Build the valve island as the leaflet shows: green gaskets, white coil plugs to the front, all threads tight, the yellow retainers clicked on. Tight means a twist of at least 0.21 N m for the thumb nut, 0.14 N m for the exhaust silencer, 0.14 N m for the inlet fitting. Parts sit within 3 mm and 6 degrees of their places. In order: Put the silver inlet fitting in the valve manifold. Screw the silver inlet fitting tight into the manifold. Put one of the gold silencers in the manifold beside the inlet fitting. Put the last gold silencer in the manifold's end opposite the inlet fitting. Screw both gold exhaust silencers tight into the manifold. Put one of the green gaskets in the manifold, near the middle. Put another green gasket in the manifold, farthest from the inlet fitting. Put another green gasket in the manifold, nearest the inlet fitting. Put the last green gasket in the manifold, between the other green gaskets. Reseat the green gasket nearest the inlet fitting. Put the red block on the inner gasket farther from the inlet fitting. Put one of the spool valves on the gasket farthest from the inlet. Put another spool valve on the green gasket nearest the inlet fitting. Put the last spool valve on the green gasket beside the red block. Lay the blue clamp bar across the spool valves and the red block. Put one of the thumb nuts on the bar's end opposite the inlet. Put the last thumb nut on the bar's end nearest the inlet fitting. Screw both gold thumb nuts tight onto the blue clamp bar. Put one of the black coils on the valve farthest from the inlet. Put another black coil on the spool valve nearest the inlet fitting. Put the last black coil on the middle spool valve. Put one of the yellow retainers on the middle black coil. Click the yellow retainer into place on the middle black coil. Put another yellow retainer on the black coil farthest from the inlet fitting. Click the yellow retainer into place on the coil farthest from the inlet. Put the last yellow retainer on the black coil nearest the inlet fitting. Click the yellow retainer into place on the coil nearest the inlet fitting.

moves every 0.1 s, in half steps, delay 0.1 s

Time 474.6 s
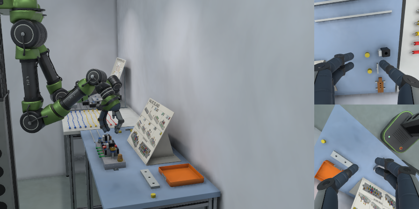C512 R450607606500600500412500547035t500474646i512526646m488526647e362599615 L431639796500600499481501598054t500536646i512465646m488465647e360592738

L499564561503474501500
L500546531
L499530512502494499500
hold
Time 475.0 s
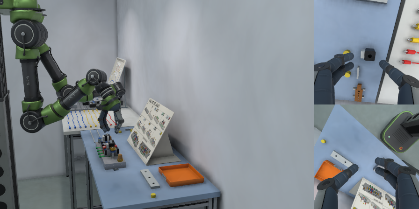C512 R450607606500600500412500547035t500474646i512526646m488526647e362599615 L431650807499600499467500594054t500536646i512465646m488465647e365590743

L499504498
hold
hold
L497508499
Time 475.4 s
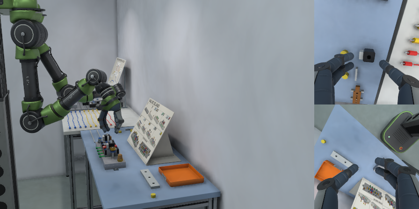C512 R450607606500600500412500547035t500474646i512526646m488526647e362599615 L431652807500600500466500594054t500536646i512465646m488465647e365590743

L497520499
L496534500502500499500
L496542502
L497542499
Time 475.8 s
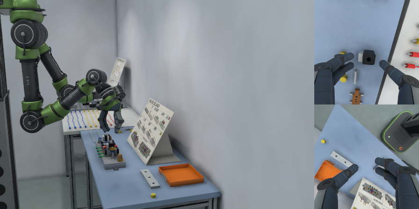C512 R450607606500600500412500547035t500474646i512526646m488526647e362599615 L431657807500600500466500594054t500536646i512465646m488465647e365590743

L497534499
L499520498
hold
hold
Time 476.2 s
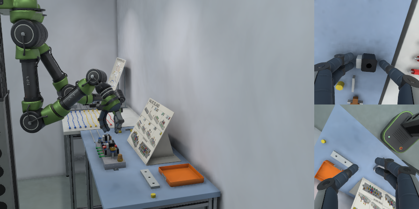C512 R450607606500600500412500547035t500474646i512526646m488526647e362599615 L430661807500600500466500594054t500536646i512465646m488465647e365589743

hold
Lt500496500i500504500m500504500
Lt500495500i500505500m500505500
Lt500495500m500505500
Lt500495500i500505500m500505500
Lt500495500i500505500m500505500
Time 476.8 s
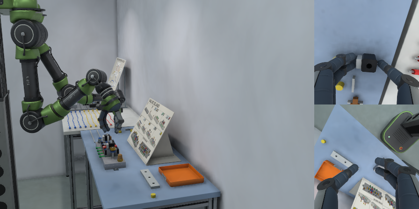C512 R450607606500600500412500547035t500474646i512526646m488526647e362599615 L431661807500600500466500594045t500531646i512469646m488470647e365589743

Lt500495500i500505500m500506500
Lt500494500i500505500m500506500
Lt500498499i500501500m500501499
Lt500493498i500504499m500505498
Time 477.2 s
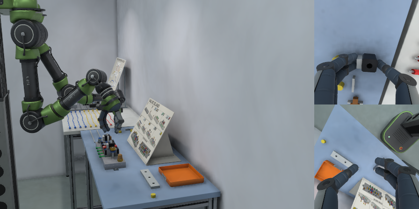C512 R450607606500600500412500547035t500474646i512526646m488526647e362599615 L431661807500600500466500594038t500528646i512473647m488473647e365589743

Lt500486496i500509498m500510497
L497496499t500483494i500513496m500514496
L497488499
L499474498t500484495i500513496m500515496
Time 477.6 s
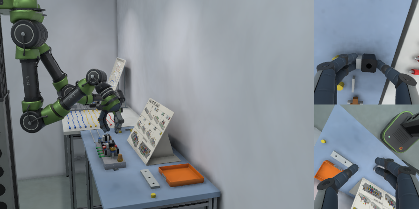C512 R450607606500600500412500547035t500474646i512526646m488526647e362599615 L430661807500600500466500594036t500526645i512473646m488473647e365589743

L500452496500502500500
L498430487500504500500
L499408467500512500500
L499394440500522500500
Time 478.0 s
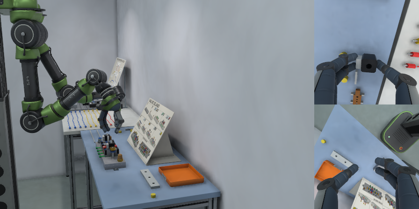C512 R450607606500600500412500547035t500474646i512526646m488526647e362599615 L431651805500600500469500595035t500526645i512473646m488473647e363591741

L502392405500536500500
L502396378500546500500
L502412356500556500500
L502430343498560501500
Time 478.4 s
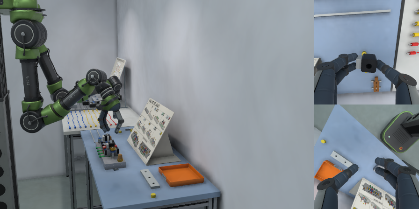C512 R450607605500600500412500547035t500474646i512526646m488526647e362599615 L431633786501600501493499600035t500526645i512473646m488473647e355595732

L503456335498562501500
L504476333499564503500
L504492333498564501500
L504498333498564501500
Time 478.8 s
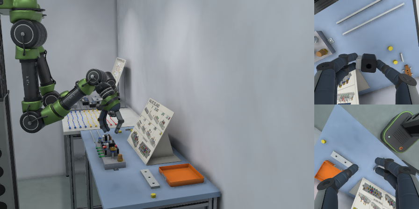C512 R450607605500600500412500547035t500474646i512526646m488526647e362599615 L431627758500600501531499595035t500526645i512473646m488473647e345598724

L504500333498564501500
L504502333498564501500
L506502332498564501500
L504502333497564499500
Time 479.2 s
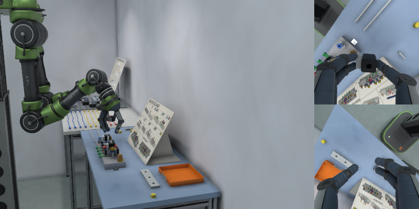C512 R450607605500600500412500547035t500474646i512526646m488526647e362599615 L432627729500600502564499577035t500526645i512473646m488473647e339598720

L504500333497566499500
L503502335497564499500
L503502349498558501500
L504506369498550501500
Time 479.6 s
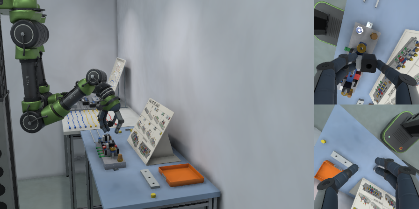C512 R450607605500600500412500547035t500474646i512526646m488526647e362599615 L432627701500600501588499548035t500526645i512473646m488473647e339598718

L502514401498538501500
L502524432497526499500
L499528462497514499500
L499524485
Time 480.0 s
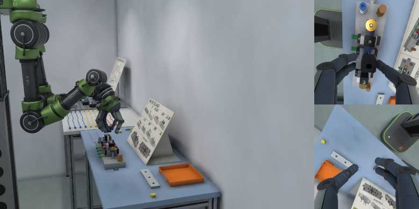C512 R450607605500600500412500547035t500474646i512526646m488526647e362599615 L432630687500600501595499531035t500526645i512473646m488473647e340598716

L498514496
L497506499
hold
hold
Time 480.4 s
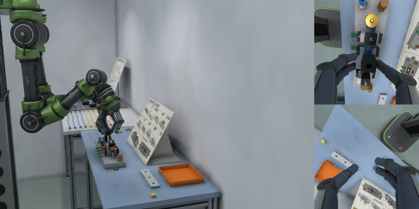C512 R450607605500600500412500547035t500474646i512526646m488526647e362599615 L432632686500600500595499530035t500526645i512473646m488473647e340598717

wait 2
L499500503499502503500
L499502503498502505500
L499506503
L499506503
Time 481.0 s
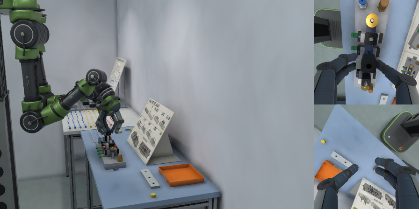C512 R450607605500600500412500547035t500474646i512526646m488526647e362599615 L432633686498600500596502529035t500526645i512473646m488473647e340598716

L498506501
L496506502
L496508502
L498508501
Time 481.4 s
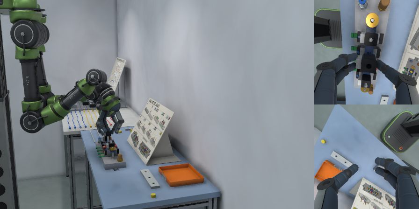C512 R450607605500600500412500547035t500474646i512526646m488526647e362599615 L432634686498600500596502529035t500526645i512473646m488473647e340598717

L498508501
L498508501
L498508501
L498510501
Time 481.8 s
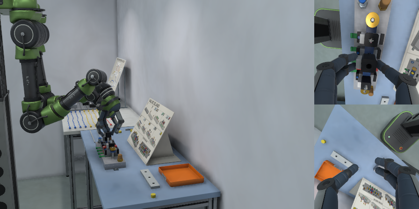C512 R450607605500600500412500547035t500474646i512526646m488526647e362599615 L432636687498600500596502529035t500526645i512473646m488473647e340598717

L497512499
L497512499
L498512501
L498512501
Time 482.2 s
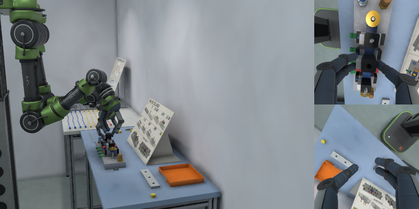C512 R450607605500600500412500547035t500474646i512526646m488526647e362599615 L432638686498600500596502529035t500526645i512473646m488473647e340598717

L498514501
L498514501t500485496i500514496
L498512501
L498512501
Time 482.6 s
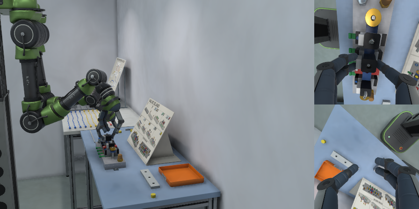C512 R450607605500600500412500547035t500474646i512526646m488526647e362599615 L432641686498600500596502529035t500526645i512473646m488473647e339598717

L498510501
L498510501
L498508501
L498506501
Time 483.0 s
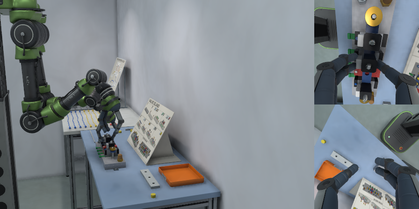C512 R450607605500600500412500547035t500474646i512526646m488526647e362599615 L432643686498600500596502529035t500526645i512473646m488473647e339598717

L498506501
hold
hold
hold
L498502501t500492498i500507498m500507498
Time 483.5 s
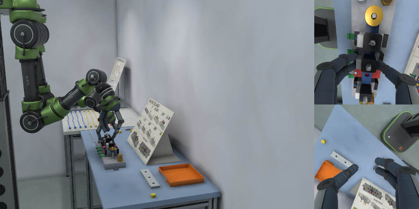C512 R450607605500600500412500547035t500474646i512526646m488526647e362599615 L433644686498600500596502529038t500527645i512472646m488472647e339598717

Lt500499500i500501500m500501500
Lt500502500i500499500m500499500
Lt500503500i500497500m500497500
Lt500504500i500496500m500496500
Lt500507500i500494500m500494500
hold
Li500497500
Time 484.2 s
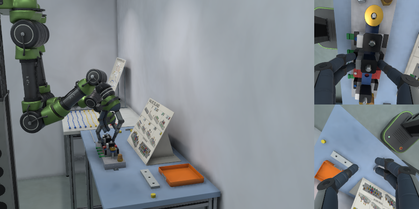C512 R450607605500600500412500547035t500474646i512526646m488526647e363599615 L433644687498600500596502529049t500533645i512467646m488467647e339598717

hold
hold
L497494499
L497486499
L498474501
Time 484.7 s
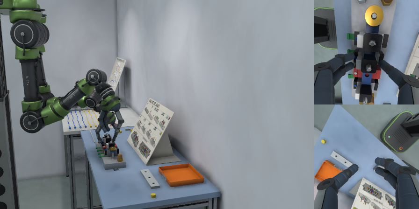C512 R450607605500600500412500547035t500474646i512526646m488526647e362599615 L432643686498600500596502529052t500535645i512466646m488466647e339598717

L498460501
L498456501
L498462501
L498476501
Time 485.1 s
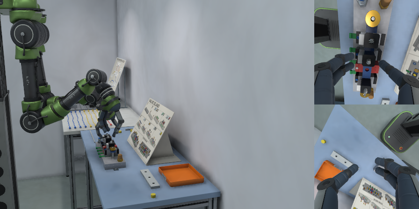C512 R450607605500600500412500547035t500474646i512526646m488526647e362599615 L432637686498600500596502529052t500535645i512466646m488466647e340598717

L496488502
hold
hold
hold
L502488513t500496500i500504500m500504500
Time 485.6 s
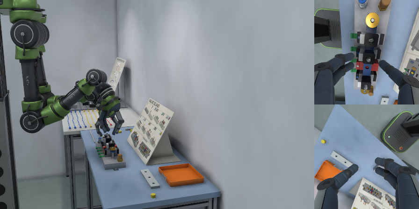C512 R450607605500600500412500547035t500474646i512526646m488526647e362599615 L432635687498600500596502529052t500535645i512466646m488466647e340598717

L504478530500496500500t500489500i500511500m500511500
L512464559500492500500t500496500i500503500m500503500
L515458589500488500500t500498500i500502500m500502500
L523466623500484500500t500496500i500504500m500505500
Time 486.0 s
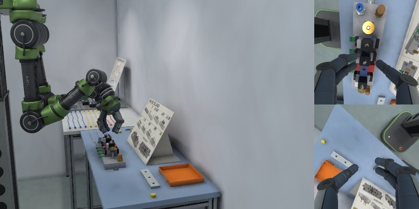C512 R450607605500600500412500547035t500474646i512526646m488526647e362599615 L434630695498600499594502533041t500529645i512471646m488471647e341598717

L528478645500480500500t500493499i500505499m500506499
L530492659502478499500t500498500i500502500m500503500
L530496664502478499500t500498500i500502500m500502500
L531500666502478499500t500493498i500506499m500507499
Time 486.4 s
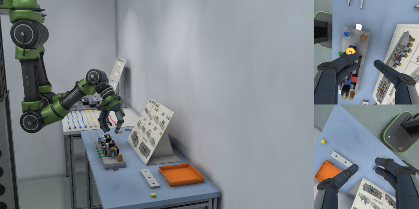C512 R450607605500600500412500547035t500474646i512526646m488526647e362599615 L440628721498600499590502544032t500525645i512475646m488476646e343598720

L531500666502478499500t500499500i500501500m500502500
L531500666503478496500t500493498i500505499m500506498
L531502666503478496500t500503502i500499501m500498501
L532512667504476498500t500503501
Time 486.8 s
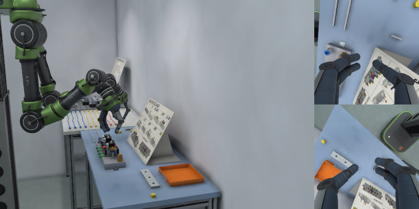C512 R450607605500600500412500547035t500474646i512526646m488526647e362599615 L446628750499600499583502556023t500520644i512479646m488481646e351597725

L533524665502474499500
L533544665502476499500m500498500
L530560659504478498500
L528576647504480498500
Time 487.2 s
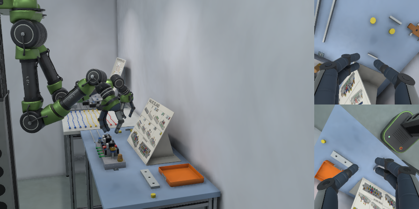C512 R450607605500600500412500547035t500474646i512526646m488526647e362599615 L453635778499600499574502567029t500524645i512478647m488477647e362593734

L525586626504484498500
L518582594501488497500
L512570564
L505550533502496499500
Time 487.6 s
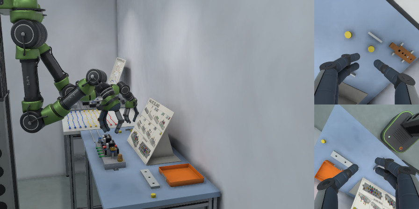C512 R450607606500600500412500547035t500474646i512526646m488526647e362599615 L457649797499600499568502573030t500524645i512478647m488477646e370588742

L502532513
L501516502
hold
hold
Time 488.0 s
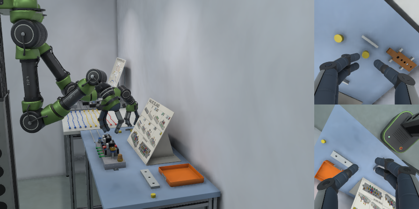C512 R450607605500600500412500547035t500474646i512526646m488526647e362599615 L457653799499600499568501574030t500524645i512478647m488477646e371587744

hold
hold
L497508499501500497500
L496518500
L496534500
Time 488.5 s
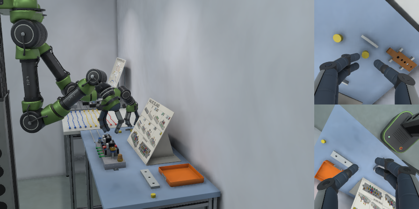C512 R450607606500600500412500547035t500474646i512526646m488526647e362599615 L457655799500600500568500573030t500524645i512478647m488477646e371587743

L496540500
L497540499
L497534499502500499500
hold
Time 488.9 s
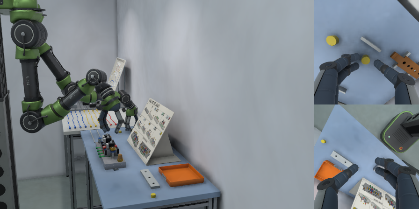C512 R450607606500600500412500547035t500474646i512526646m488526647e362599615 L457662799500600500568500574030t500524645i512478647m488477646e372586744

L497508499
hold
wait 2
Lt500496500i500504500m500504500
hold
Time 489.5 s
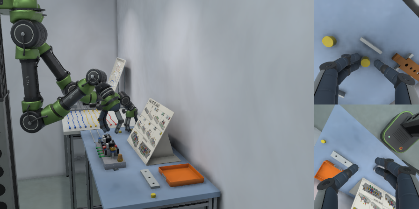C512 R450607605500600500412500547035t500474646i512526646m488526647e362599615 L457663799500600500568499573028t500523645i512478646m488478646e372586744

Lt500496500i500505500m500504500
Lt500496500i500504500m500504500
Lt500496500i500504500m500504500
Lt500496500i500504500m500504500
